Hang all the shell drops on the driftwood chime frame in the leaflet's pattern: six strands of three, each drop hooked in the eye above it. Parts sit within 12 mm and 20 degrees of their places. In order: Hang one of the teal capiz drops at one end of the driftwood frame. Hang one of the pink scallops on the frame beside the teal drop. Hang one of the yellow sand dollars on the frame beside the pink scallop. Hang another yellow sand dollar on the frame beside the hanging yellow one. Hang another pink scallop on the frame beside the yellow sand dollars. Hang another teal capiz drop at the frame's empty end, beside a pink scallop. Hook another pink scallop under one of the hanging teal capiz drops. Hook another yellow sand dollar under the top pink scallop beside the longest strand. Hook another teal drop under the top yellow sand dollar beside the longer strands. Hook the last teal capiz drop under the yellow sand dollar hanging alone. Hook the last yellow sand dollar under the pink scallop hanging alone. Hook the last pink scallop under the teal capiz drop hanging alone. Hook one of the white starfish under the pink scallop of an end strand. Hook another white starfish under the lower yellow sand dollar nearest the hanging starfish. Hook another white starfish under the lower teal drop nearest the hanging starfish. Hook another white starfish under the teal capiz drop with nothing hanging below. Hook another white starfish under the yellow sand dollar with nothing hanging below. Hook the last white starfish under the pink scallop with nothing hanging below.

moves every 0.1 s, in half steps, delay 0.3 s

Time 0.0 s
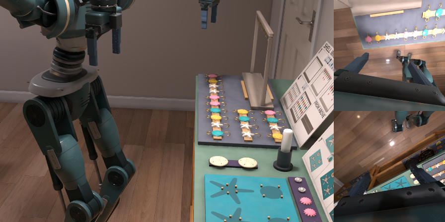C525 R467596535500600500538500592110e397539506 L548608698501600500463500407110e491548747

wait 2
R500500504503502498500
R503500512510502496500
R504500518516504495500e491504501
R509500525522506493500e487504501
R511496533527510490500e484510501
R515492540532512487500e480518498
R519486545538514486500e477520498
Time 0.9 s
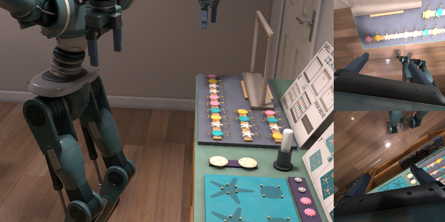C525 R468596539504599511541488590110e395540506 L548608698501600500463500407110e491548747

R525478548546516483500e477526498
R532468551551518480500e476532496
R537456552555520478500e478536495
R544442548559524478500e481536495
R550430539565528479500e482542494
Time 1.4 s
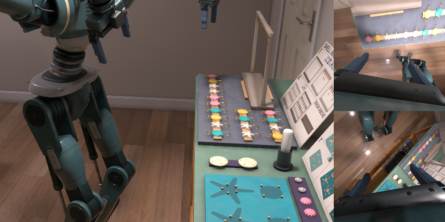C525 R474591551523586546549449571110e389547506 L548608698501600500463500407110e491548747

R555418527569530478500e489548493
R557410512572532479500e490552492
R559404496574534482500e495550492
R561406481577536488500e506550491
R564416463578536494500e511550488
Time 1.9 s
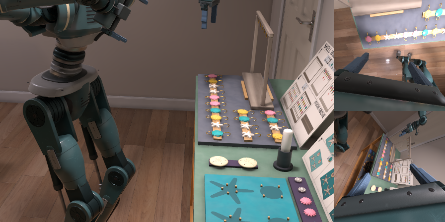C525 R488571560554539574546412512110e385558504 L548608698501600500463500407110e491548747

R567428449578536501500
R569448441579536510500
R570474438577534518500e535542488
R572500441572530528500e540530489
R574522449567528536500
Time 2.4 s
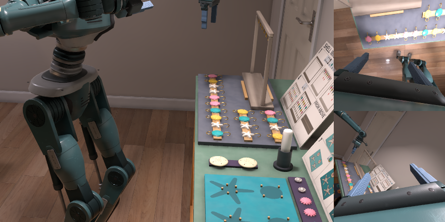C525 R506550548581485557533431436110e389572501 L548608698501600500463500407110e491548747

R575544458563526545500e552516489
R567560468559524553500e553506491
R558576476557524561500e554496492
R542578481551524563500e548488494
R524578482545524564500e545482496
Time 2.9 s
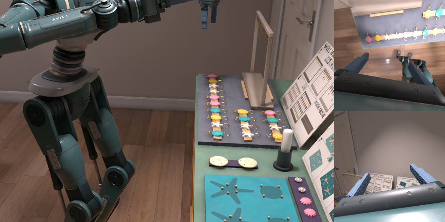C525 R525559535597493523523495403110e402577499 L548609698501600500463500407110e491548747

R505574490539522563500e538476497
R491568496535522563500e534472498 Le500500500
R477560500529524562500e532468499 Le498498501
R463552502524522561500e527466502
R452544506521520560500e525462503
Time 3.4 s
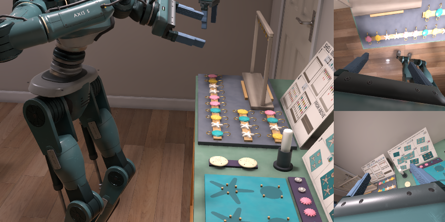C525 R529579531590543508488541409110e413572498 L548608698501600500463500407110e491548747

R443536507516520556500e524466504
R437526508510518555500e519462505
R434516508507516552500e517464504
R433508506505514549500e515468505
R432502504503512543500e510464508
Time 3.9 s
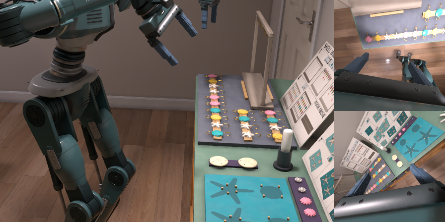C525 R517590533560580505451541423110e419565498 L548608698501600500463500407110e491548746

R436494502501512539500e507466507
R442490501499510536500e509474506
R449490501498508532500e509478506
R456488501498506527500e503478505
R462488500497504521500e503482505
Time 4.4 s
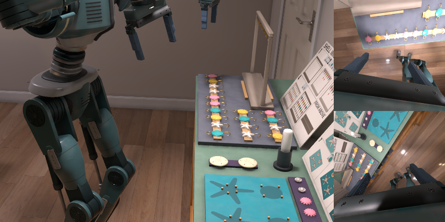C525 R499590535523597502429518432110e422555500 L548608698501600500463500407110e491547746

R471490499498504515500e500484504
R479492501500504512500
R488494500500502507500
hold
hold
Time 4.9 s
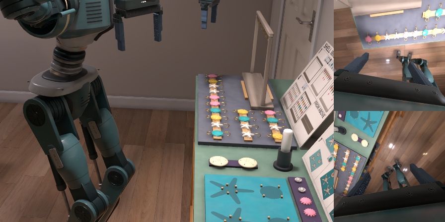C525 R488586535501600500423501436110e423549501 L548608698501600500463500407110e491547747

hold
B501501504
B502504513
R500500500 B503507524
B505510535
B507513545
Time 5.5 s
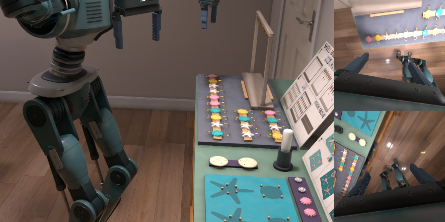C525 R488586536500600500424500436110e426549502 L548608699501600500464500407110e490547748

B508516554
B509518561
B509519567
B509521572
B510522575
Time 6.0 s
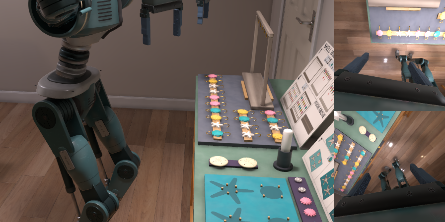C525 R509586553500600500435500424110e455549510 L541608724501600500479500402110e474547764

B511522577
B511522578
B510522575
B510521572
B509520569
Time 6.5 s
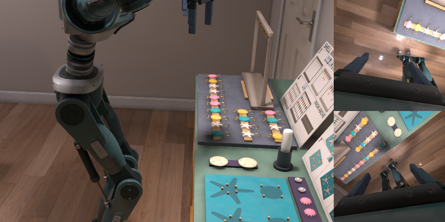C525 R535586586500600500457500410110e490549528 L522608759501600500505500400110e450548780

B508518563
B508516555
B507514546
B506511537
B504507527
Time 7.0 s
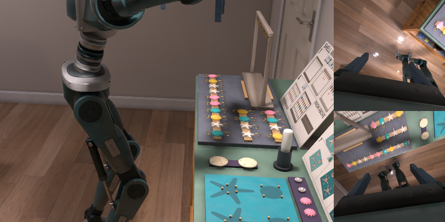C525 R553586630500600500485500401110e529549565 L491609793501600500534500406110e413548791

B502504517
R501500497500500500500
hold
hold
hold
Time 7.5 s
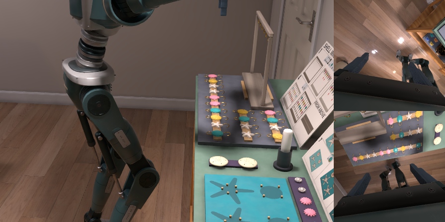C525 R556586647500600500495500400110e538549577 L477609802501600500544500410110e402548793

hold
hold
R500508500e500508500 L500506500e500508500
R500518500e500518500 L500518500e500518500
R500530500e500530500 L500530500e500530500
R500540500e500538500 L500540500e500538500
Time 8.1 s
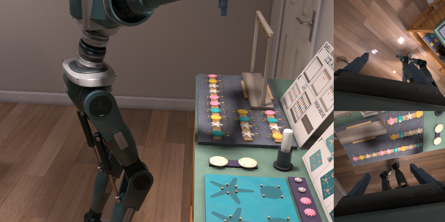C525 R556586647500600500496500400110e538549577 L476608802500600500544500410110e402547792

R500548500e500544500 L500550500e501544502
R500550500e502546499 L500550500e501546502
R500544500e500542500 L500544500e500542500
R500544500e500542500 L500544500e500542500
R500538500e500540500 L500538500e500540500
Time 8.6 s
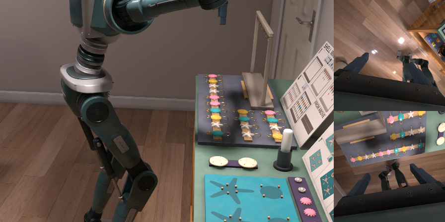C525 R556597647500600500496500400110e538560577 L476619802500600500544500410110e402559793

R500538500e500540500 L500538500e500540500
R500540500e500540500 L500540500e500540500
R500540500e500540500 L500540500e500540500
R500538500e500538500 L500538500e500538500
R500536500e500536500 L500536500e500536500
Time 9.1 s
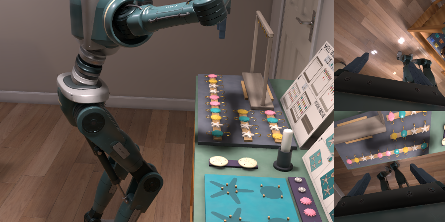C525 R556607647500600500496500400110e538569577 L476630802500600500544500410110e402568793

R500536500e500536500 L500536500e500536500
R500538500e500536500 L500536500e500538500
R500536500e500536500 L500536500e500538500
R500534500e500536500 L500536500e500536500
R500534500e500536500 L500536500e500534500
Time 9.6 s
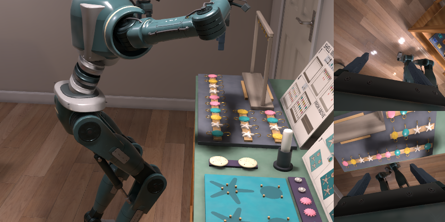C525 R556618647500600500496500400110e538580577 L476640802500600500544500410110e402578793

R500536500e500536500 L500534500e500534500
R500530500e498534501 L500530500e500534500
R500520500e499528503 L500520500e501528497
R500508500 Le499514498
hold
